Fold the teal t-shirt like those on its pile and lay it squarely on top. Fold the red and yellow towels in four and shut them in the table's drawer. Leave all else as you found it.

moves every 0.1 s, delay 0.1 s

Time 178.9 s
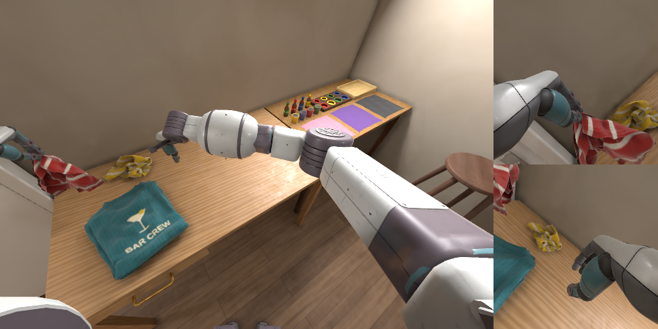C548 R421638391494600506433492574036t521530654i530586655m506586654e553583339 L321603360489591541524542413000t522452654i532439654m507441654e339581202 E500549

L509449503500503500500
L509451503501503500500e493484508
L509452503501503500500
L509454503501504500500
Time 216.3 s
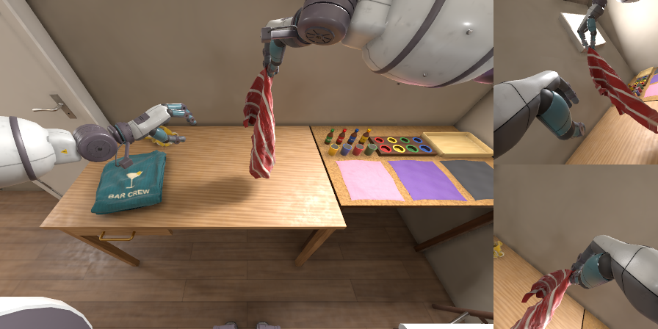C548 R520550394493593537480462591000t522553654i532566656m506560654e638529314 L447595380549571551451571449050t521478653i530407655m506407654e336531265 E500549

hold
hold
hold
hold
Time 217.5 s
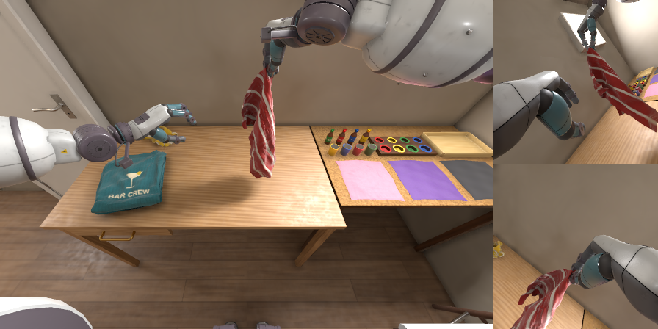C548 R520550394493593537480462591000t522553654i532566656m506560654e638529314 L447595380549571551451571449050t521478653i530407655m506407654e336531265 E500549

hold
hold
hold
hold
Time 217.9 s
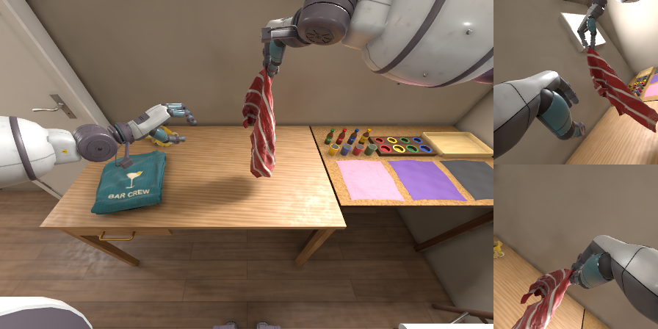C548 R520550394493593537480462591000t522553654i532566656m506560654e638529314 L447595380549571551451571449050t521478653i530407655m506407654e336531265 E500549

hold
hold
hold
hold
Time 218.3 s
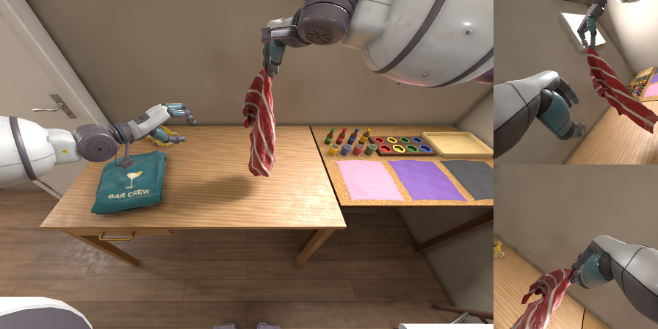C548 R520550394493593537480462591000t522553654i532566656m506560654e638529314 L447595380549571551451571449050t521478653i530407655m506407654e336531265 E500549

hold
hold
hold
hold
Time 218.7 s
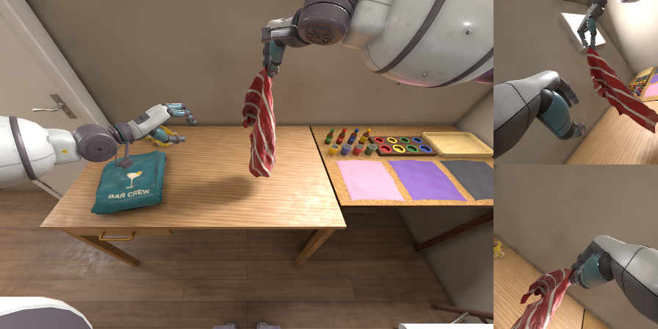C548 R520550394493593537480462591000t522553654i532566656m506560654e638529314 L447595380549571551451571449050t521478653i530407655m506407654e336531265 E500549

hold
hold
hold
hold
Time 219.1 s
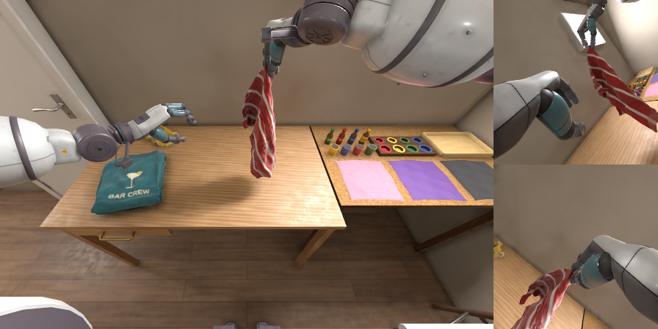C548 R520550394493593537480462591000t522553654i532566656m506560654e638529314 L447595380549571551451571449050t521478653i530407655m506407654e336531265 E500549

hold
hold
hold
hold
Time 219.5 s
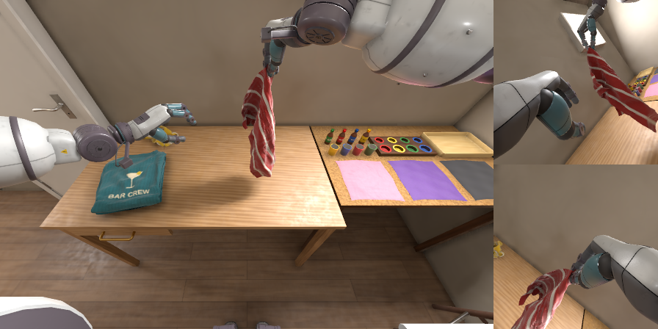C548 R520550394493593537480462591000t522553654i532566656m506560654e638529314 L447595380549571551451571449050t521478653i530407655m506407654e336531265 E500549

hold
hold
hold
hold
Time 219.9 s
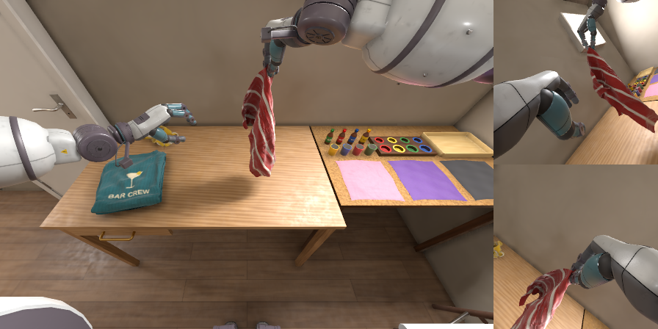C548 R520550394493593537480462591000t522553654i532566656m506560654e638529314 L447595380549571551451571449050t521478653i530407655m506407654e336531265 E500549

hold
hold
hold
hold
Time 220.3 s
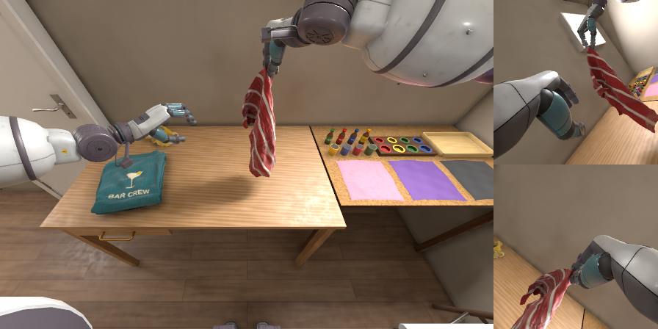C548 R520550394493593537480462591000t522553654i532566656m506560654e638529314 L447595380549571551451571449050t521478653i530407655m506407654e336531265 E500549

hold
L499499500
L497498500500499499500
L496497500
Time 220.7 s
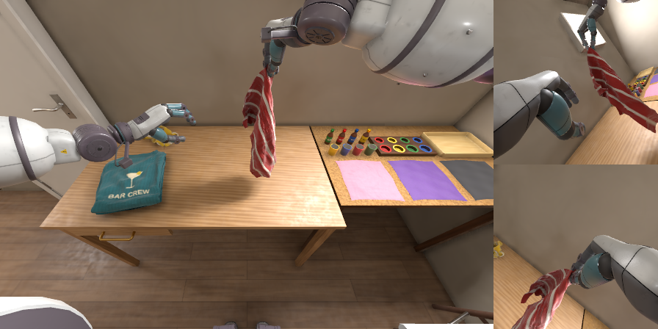C548 R520550394493593537480462591000t522553654i532566656m506560654e638529314 L447595380549571551451571449050t521478653i530407655m506407654e336531265 E500549

L495497500501498499500
L494496500501498498500e499497496
L492495500500498497500e499496495
L491494501500497497500e498497493
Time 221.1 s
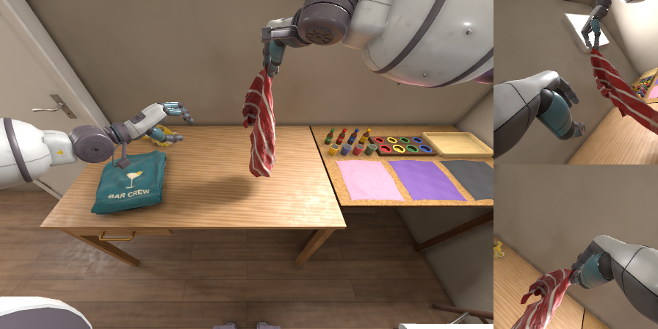C548 R520550394493593537480462591000t522553654i532566656m506560654e638529314 L445594380550569553454572448050t521478653i530407655m506407654e335531263 E500549

L490494501501497497500e497500491
L489493500501496497500e497500490
L488492500501496497500e497500489
L487491500501496496500e497500489
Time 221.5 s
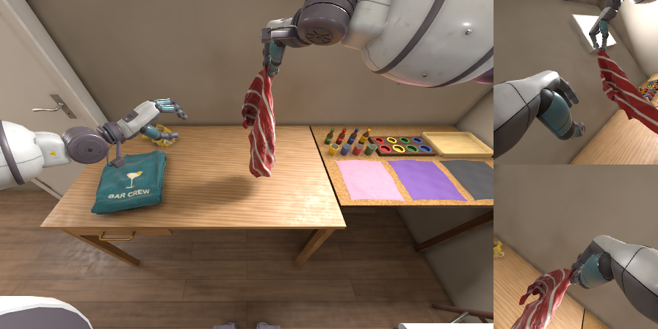C548 R520550394493593537480462591000t522553654i532566656m506560654e638529314 L441591381550566556460575447050t521478653i530407655m506407654e334531260 E500549

L486491500501495495500e496500487
L485491500501495495500e496502486
L484489500501494495500e497502486
L483490499501494494500e497502486
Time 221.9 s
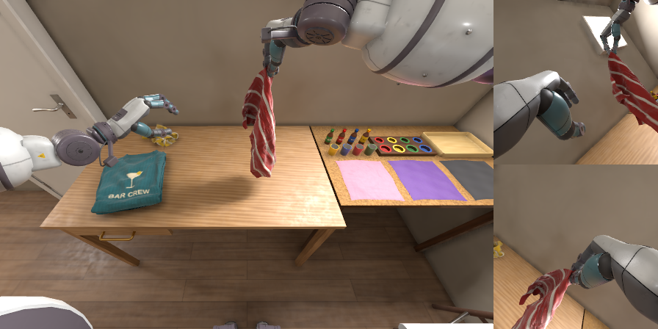C548 R520550394493593537480462590000t522553654i532566656m506560654e638529314 L435586381550562560468578446050t521478653i530407655m506407654e333531255 E500549

L483490499501494493500e497504486
L483489499502494493500e496504484
L482489499502493493500e497505485
L481490499501493492500e497508484
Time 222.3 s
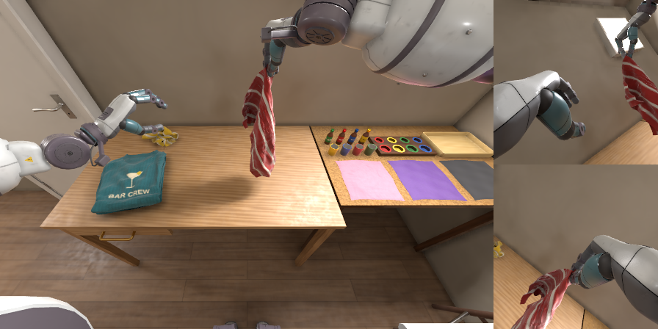C548 R520550394492593537480462590000t522553654i532566656m506560654e638529314 L428582381551556566481581445050t521478653i530407655m506407654e331532248 E500549

L481489499502492491500e497510484
L481489498502492491500e497510484
L481492498502492491500e498511485
L481492498502492490500e498513485
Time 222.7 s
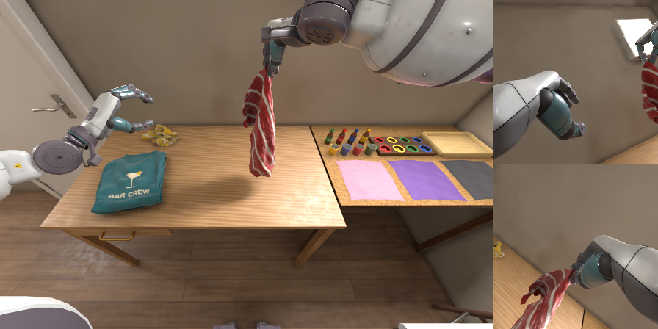C548 R520550394493593537480462591000t522553654i532566656m506560654e638529314 L420577380550548572497584446050t521478653i530407655m506407654e330536241 E500549

L482493498501492490500
L483493498501492490500
L483495498501492489500e499517488
L484496498502491488500e501520487
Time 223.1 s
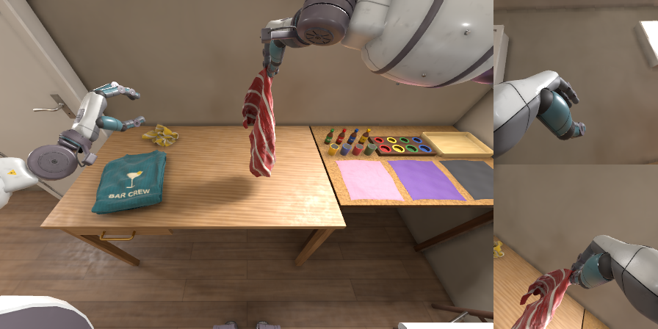C548 R520550394493593537480463591000t522553654i532566656m506560654e638529314 L412574380548540578515584448050t521478653i530407655m506407654e329542236 E500549

L485498498502491488500e502522489
L487496499502492488500e502523492
L488498499501492487500e502522493
L489505498500492487500e502522495
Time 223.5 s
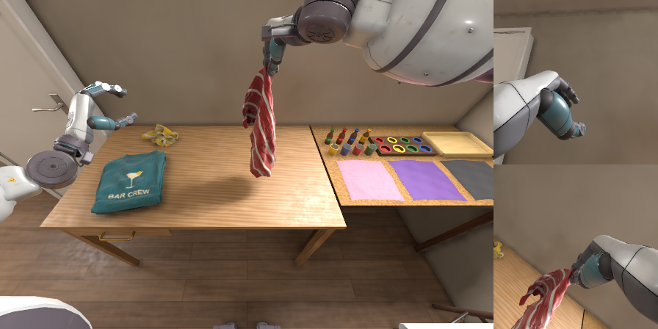C548 R520549394492593537480462590000t522553654i532566656m506560654e638529314 L407571379545531584532582452050t521478653i530407655m506407654e330550230 E500549

L492503499500492487500e503523497
L495503500500493487500e504525499
L498505501499493487500e505527501
L500507502499494487500e505526504
